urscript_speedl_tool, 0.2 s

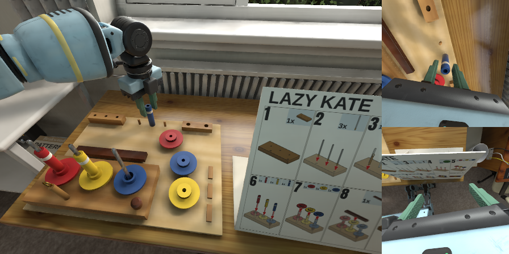R 409 67 99, 0 100 0, 100 0 5, 110. L -133 329 394, 0 100 0, 60 0 80, 34. Base. Head -3 46. Camera 410, 0 72 69, 100 0 0

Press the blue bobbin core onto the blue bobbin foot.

speedl(in_tool([0.000, 0.000, 0.000, 0.00, 0.00, 0.00]), a=5) # right
rq_move(0) # right
speedl(in_tool([0.001, -0.001, 0.003, 0.00, 0.00, 0.00]), a=5) # left
rq_move(176) # left
set_base([0.000, 0.000, 0.00])
set_head([0.00, 0.00])
